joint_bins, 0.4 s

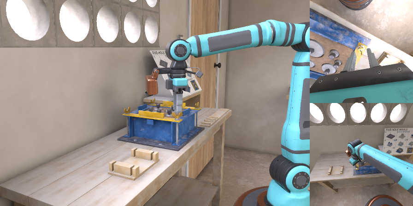R joints -26 -7 107 0 80 -3, 529 229 154, 0 0 -100, -49 87 0, 33. Camera 304 1252 385, 29 -94 -20, -96 -30 -1

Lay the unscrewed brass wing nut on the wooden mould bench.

128 129 134 128 121 128 76
